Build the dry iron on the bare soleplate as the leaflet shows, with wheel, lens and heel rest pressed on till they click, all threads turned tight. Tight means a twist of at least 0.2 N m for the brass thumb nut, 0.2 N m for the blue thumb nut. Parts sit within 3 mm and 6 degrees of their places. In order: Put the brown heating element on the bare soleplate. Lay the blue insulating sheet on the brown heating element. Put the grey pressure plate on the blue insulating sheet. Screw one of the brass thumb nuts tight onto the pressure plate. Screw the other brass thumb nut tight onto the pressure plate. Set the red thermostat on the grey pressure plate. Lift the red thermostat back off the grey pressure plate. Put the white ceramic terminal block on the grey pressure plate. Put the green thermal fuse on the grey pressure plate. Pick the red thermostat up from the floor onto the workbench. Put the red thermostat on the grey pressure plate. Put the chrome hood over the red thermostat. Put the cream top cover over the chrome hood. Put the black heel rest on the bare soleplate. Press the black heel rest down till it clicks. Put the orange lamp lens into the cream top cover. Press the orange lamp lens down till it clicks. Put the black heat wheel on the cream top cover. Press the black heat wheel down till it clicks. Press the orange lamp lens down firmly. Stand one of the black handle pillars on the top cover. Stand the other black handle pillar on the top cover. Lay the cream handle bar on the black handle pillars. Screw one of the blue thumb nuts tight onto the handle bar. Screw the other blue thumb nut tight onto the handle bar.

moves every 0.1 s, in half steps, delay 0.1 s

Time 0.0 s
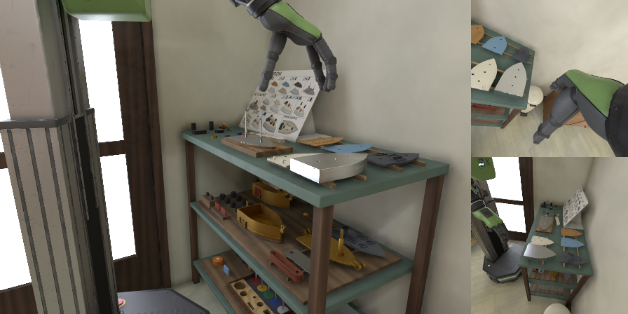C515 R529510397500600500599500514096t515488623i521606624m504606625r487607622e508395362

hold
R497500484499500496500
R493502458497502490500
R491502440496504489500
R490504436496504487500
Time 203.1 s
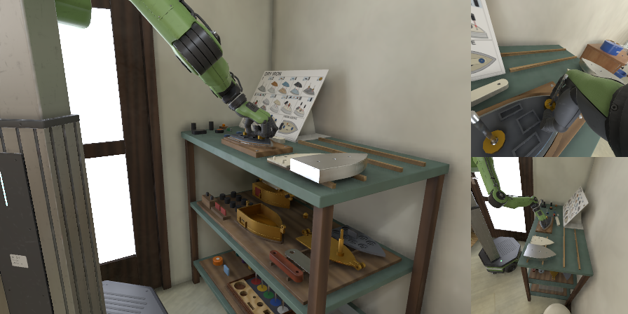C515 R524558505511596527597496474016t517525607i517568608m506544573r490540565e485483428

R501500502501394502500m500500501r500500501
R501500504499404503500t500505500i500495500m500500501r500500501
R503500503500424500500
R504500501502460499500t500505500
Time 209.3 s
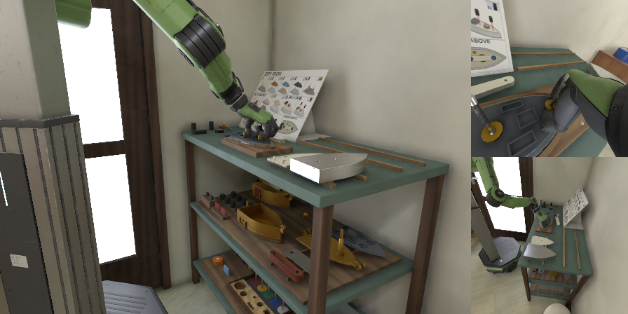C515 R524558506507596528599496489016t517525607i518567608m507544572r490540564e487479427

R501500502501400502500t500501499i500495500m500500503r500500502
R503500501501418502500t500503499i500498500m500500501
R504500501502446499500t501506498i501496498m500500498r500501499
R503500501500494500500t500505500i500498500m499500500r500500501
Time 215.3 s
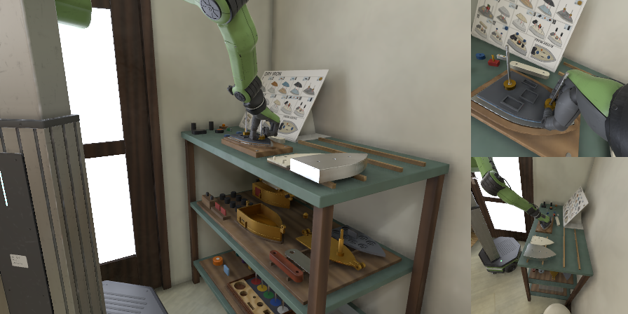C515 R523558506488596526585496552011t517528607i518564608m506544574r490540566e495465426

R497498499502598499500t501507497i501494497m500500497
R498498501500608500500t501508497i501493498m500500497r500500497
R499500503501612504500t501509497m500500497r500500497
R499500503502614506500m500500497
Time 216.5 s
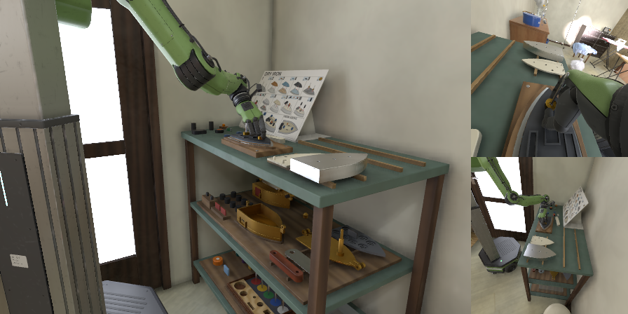C515 R524558505529596504525496403012t516527607i518565608m506544568r490540561e475501460

R503500495503398503500t500498500i500503500m500500501
R502500499500388500500m500500503r500500502
R503502501499386496500t501501500m500500504r500500503
R503502501499386496500
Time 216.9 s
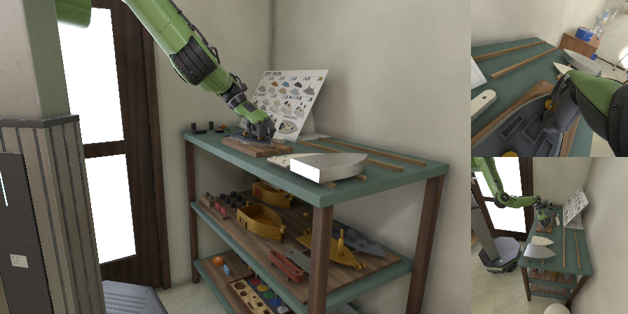C515 R524558505517596523584498446017t516524607i518568607m506544570r490540562e480491435

R501500502501388496500m500500502r500500502
R501500502502392499500t500501499i499500500m500500502r500500502
R503500501501398502500t501504499i500497500m500500502r500500502
R504500501500414500500t500505499i500495500
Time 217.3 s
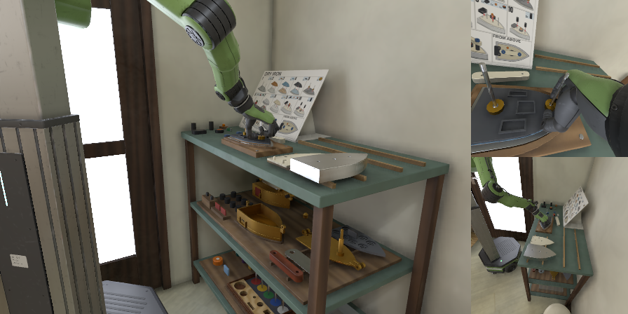C515 R523558506500596529599496515016t517525607i517568607m506543573r490540565e490475425

R504500501502438499500
R503500501502484499500t500499500i500501500
R502500499500532500500t500501499i500499499m500500499r500500499
R499498498500570500500t500504498i501496498m500500497r500500497
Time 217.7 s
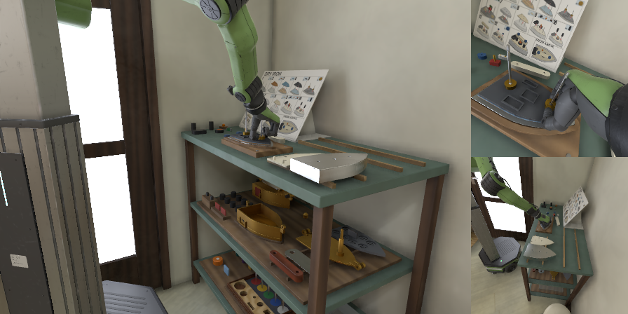C515 R523559506488596527585496552012t517527606i517565608m506543574r490540566e495467426

R499498498502592499500t500507497i501493497
R498500501502606499500m500500497r500500497
R499500503501612502500t501508497i501494498m500500497r500500497
R499500503499614504500m500500497
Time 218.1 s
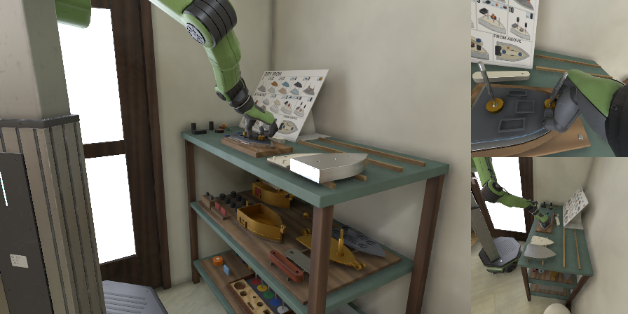C515 R523558505505595530600496496010t517528606i518563606m506543571r490540563e487480427

R499500503502614506500m500500497r500500497
R501500502501614504500m500500497r500501497
R501500504498614501500
R501500504493598498500t501503499i500497499m500500499r500500501
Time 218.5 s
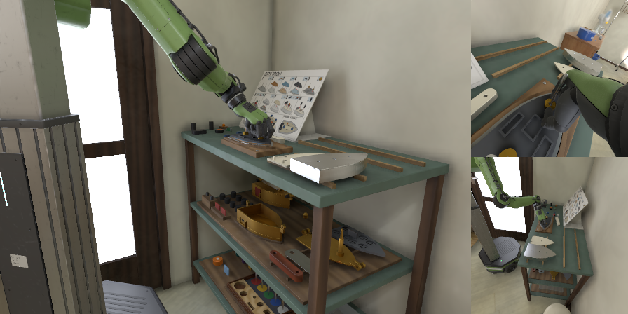C515 R523558505525596516556499417009t516529607i518563607m506544567r490541559e475500453

R501500504491574499500t500499500i500500499m500500502
R503500501497530499500t500497500i500501500
R502500499504480501500t500496501i500503500
R503500495507436502500t500496500
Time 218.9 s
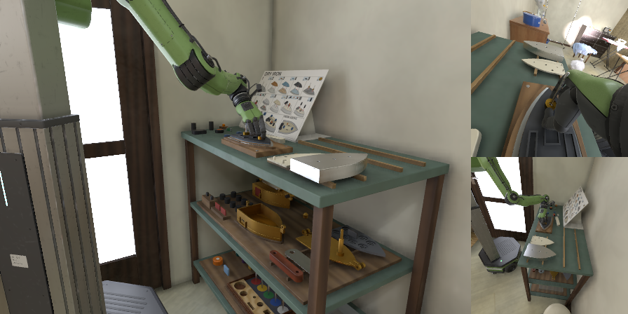C515 R524558505530596502521496402012t516527607i518565607m506544568r490541560e475501462

R503500495505406503500t500498500i500503500r500500501
R501500497503390501500m500500503r500500503
R501500502499386498500t501501500m500500504r500500504
R503502501499386496500
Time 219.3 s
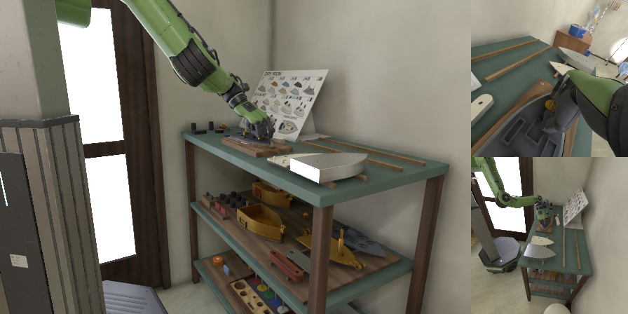C515 R524558505519596522579498439016t516524607i518568607m506543570r490540562e479493437

R503502501499388496500m500500502
R503500501499390498500r500500501
R503500501500394500500m500500501
R503500501501406502500i500496500m500500502r500500502
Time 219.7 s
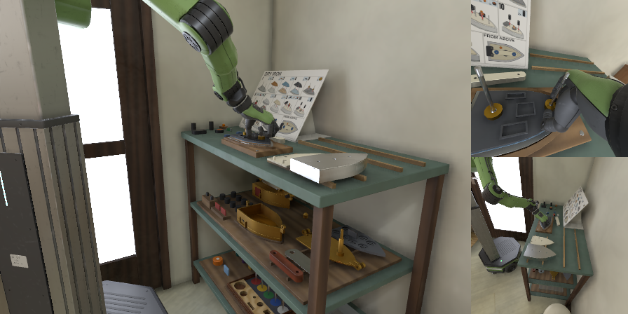C515 R524558506502596529600496507015t517525607i518568607m506543572r490541564e488477426

R503500503503426501500
Ri500498500
R502500499500514500500t500504499i500499500m500500499r500500499
R499498498500556500500i500498500m499500500r500499500
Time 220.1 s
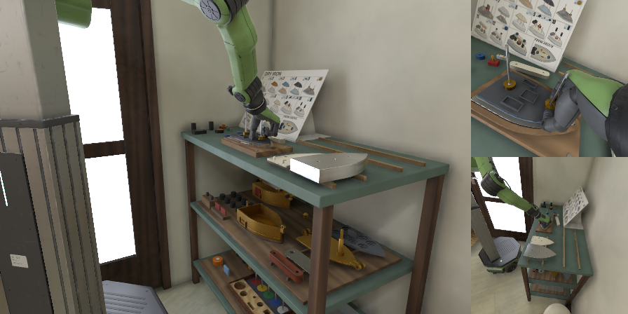C515 R523559506487596527584496554014t517525607i518565607m506543574r490541566e495466426

R497498499500584500500t500502499i500498500m499500500
R498498501502600499500t501504498i501496498m500500498r500500498
R498500501501610502500t501507497i501494497m501500497r500500497
R499500503499614504500m501500497
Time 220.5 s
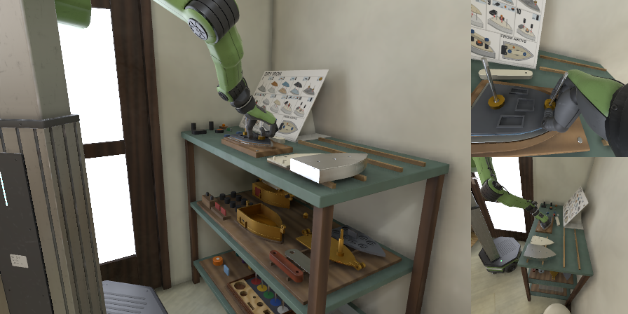C515 R524558506502595530600496505011t517527606i518563607m506543573r490540565e488477426

R499500503500614506500t501509497i501493498m500500497r500500497
R499500503501614504500t501508497m500500497r500500497
R501500502498614501500m500500497
R499500504496606499500t501505498i501496499m500500499
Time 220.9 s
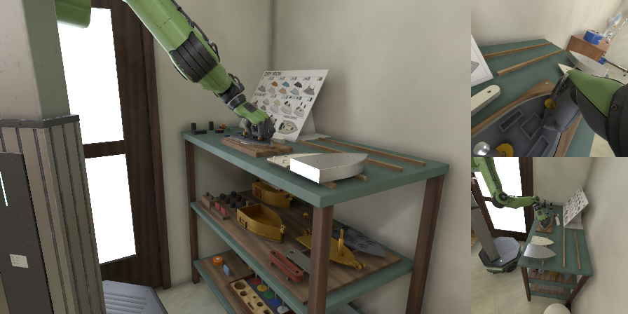C515 R523558505523596518563499422010t517528607i518563607m506543569r490540561e476500450

R499500504493586498500t500501499i500499499m500500501r500500501
R501500504493558498500t500498500i500501499m500500502r500500502
R501500502496528499500t500496500i499502499
Rt500496501i499503500
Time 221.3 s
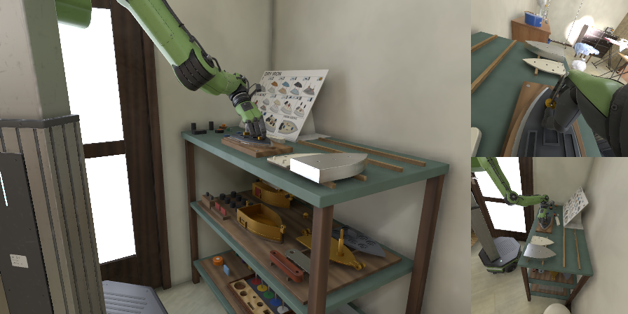C515 R524558505530595499514495401011t516528607i518565607m506543569r490540562e474501467

Rt500497500i500502500
hold
R502500499502492499500
R501500497504470501500t500499500
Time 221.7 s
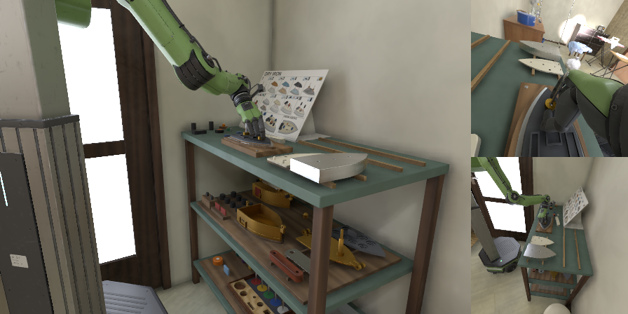C515 R523558505530596499513495401016t516524607i518567607m507543570r490540562e474501466

R503500495507444502500
R503500495507414502500t500501500i500501500m500500501
R501500497504396501500m500500502r500500502
R500500500500388500500m500500503r500500503
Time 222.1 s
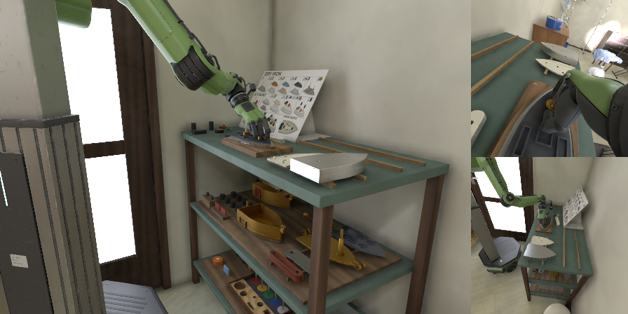C515 R524558505526596514550499413016t516524607i518567607m507543570r490540562e476500452

R503500501497386497500m500500503
R503502501498386494500
R503502501501388496500
R503500501500392500500
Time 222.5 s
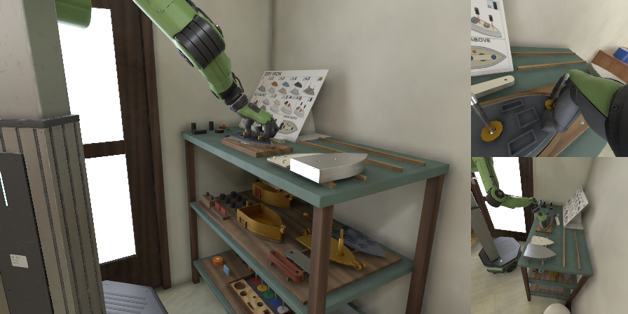C515 R524558506510596528598496479015t517525607i518568607m506543573r490540565e484485430

R503500501501400502500i500496501m500500501r500500501
R503500503501418502500t501501500
R503500501502446499500i499500500
R501500502500494500500t501505499i500498499m500500499r500500499
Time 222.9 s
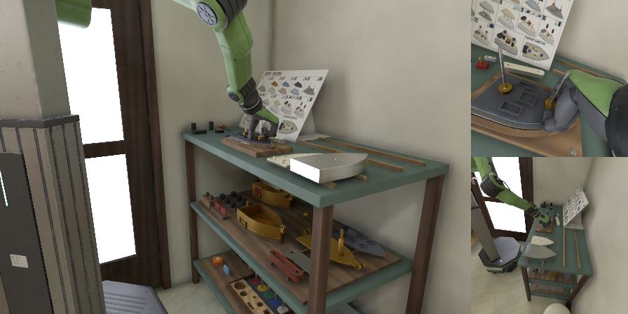C515 R523559506488596527585496553013t517525607i518565608m506543574r490540566e495465426

R500498500501540502500t500504500i500498500m500501500r500501500
R497498499500576500500t500501499i501497499
R499498498499596498500t501503498i501496498m500500498r500500498
R498500501500606500500t501507497i501494497m500500497r500500497
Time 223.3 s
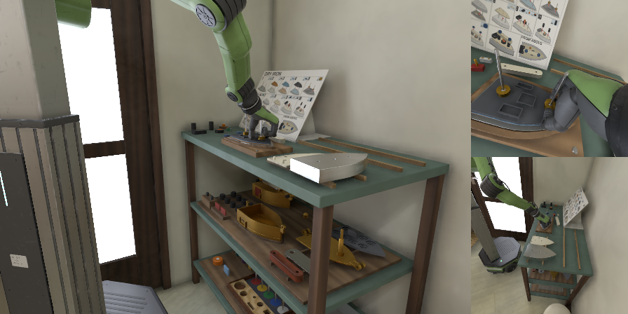C515 R523559506497596529598496522011t517527606i518563608m507544574r490541566e489475425

R497500503501612504500m500500497
R499500503502614506500t501508497i501493498m500500497r500500497
R499500503502614506500t501508497m500500497r500500497
R501500502501616502500m500500497
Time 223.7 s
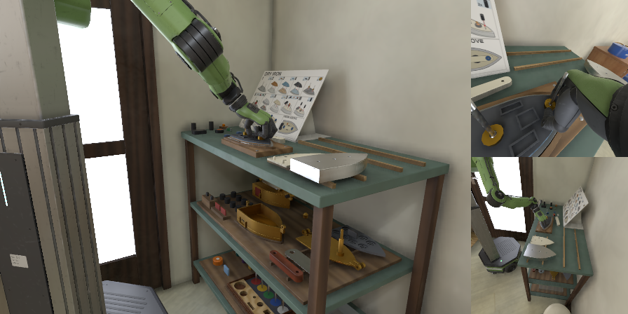C515 R523559505518595524583499444010t517528607i518563607m507544570r490541562e478496441

R499500504497614499500t501506497i501494498r500500498
R499500504493594498500t500502499i500498499m500500501r500500501
R501500504491566499500t500499500i500500499
R501500502498518501500t500497500i500502499
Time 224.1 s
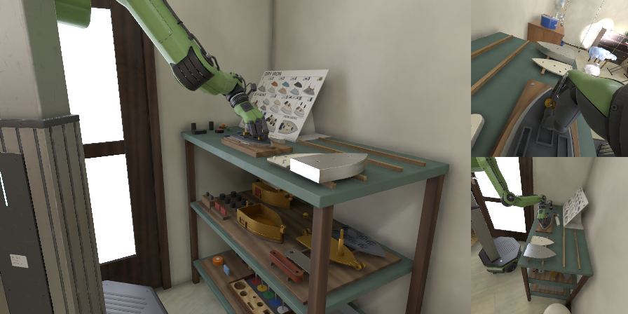C515 R523559505529596504524496403010t517529607i518564608m507544568r490541561e474501464

R502500499504470501500t501495501i500503500
R503500495507428502500t500496500i500502500
R503500495505402503500
R501500497500390500500i500502500m500500501r500500501
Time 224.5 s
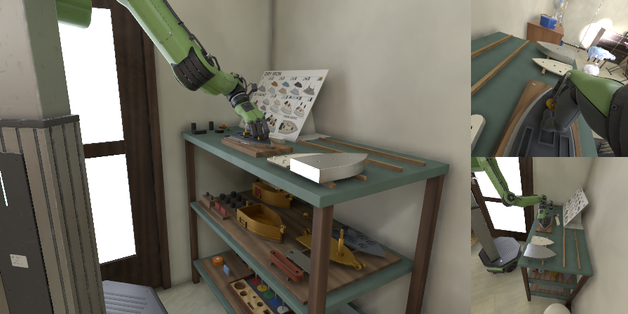C515 R524559505526596514552499414016t517524607i518566608m507544569r490541561e476499448

R503500501499388496500t500501500m500500503r500500503
R503500501499388496500
R503500501499388496500m500500503r500500503
R501500502499390498500
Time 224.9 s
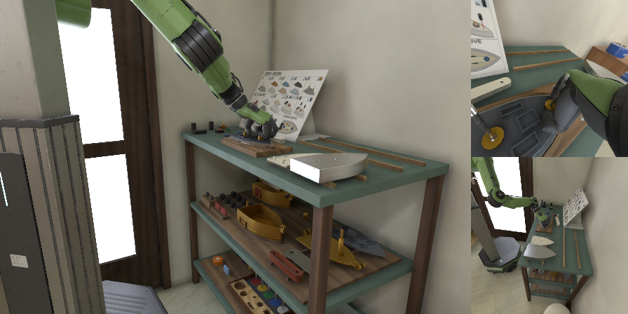C515 R524558506509596528598496480016t517525607i518568608m507544572r490541564e486482428

R503500501501396502500i499499500m500500502
R503502501501412502500i500495500r500500501
R504500501502430499500
R504500501502474499500t500503499i500499500
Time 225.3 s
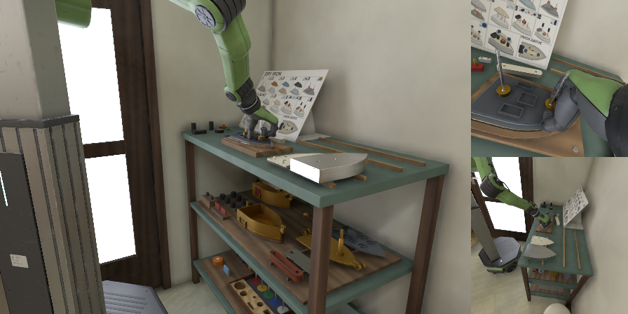C515 R523559506489596527587496549015t517525607i517566608m507544574r490540566e495466426

R502498499500522500500t501507498i501498498m500500498r500500498
R498498501501564502500t501510497i501495497m500500497r500500497
R498498501502590499500t501509497i501494497m500500497
R498498501502604499500m500500497r500500497
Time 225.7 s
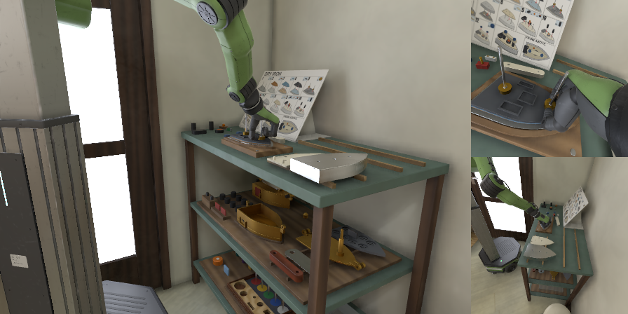C515 R523559505495595529596496529010t516528606i518563606m507544572r490541564e491473425

R499500503501610502500t502509497i501495498m500500497r500500497
R499500503499614504500m500500497
R499500503502614506500m500500497r500501497
R501500504501614504500i501494498m500500497
